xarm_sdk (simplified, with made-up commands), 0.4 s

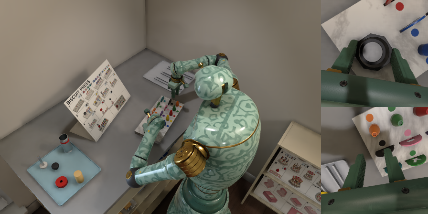R 390 -297 106, 1 0 -100, 16 99 0, 32. L 407 -20 45, 36 -35 -87, -69 -72 0, 56. Base. Camera -69 769 1215, 32 -61 -73, -87 -49 2
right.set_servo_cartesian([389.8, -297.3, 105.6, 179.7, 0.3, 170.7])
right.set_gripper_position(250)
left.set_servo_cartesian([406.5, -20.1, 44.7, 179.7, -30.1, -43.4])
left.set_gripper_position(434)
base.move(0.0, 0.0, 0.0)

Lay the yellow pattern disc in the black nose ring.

right.set_servo_cartesian([389.8, -296.7, 106.0, 179.8, 0.3, 170.7])
right.set_gripper_position(466)
left.set_servo_cartesian([407.0, -20.2, 44.3, 179.8, -30.0, -43.4])
left.set_gripper_position(519)
base.move(0.1, 0.1, 0.0)
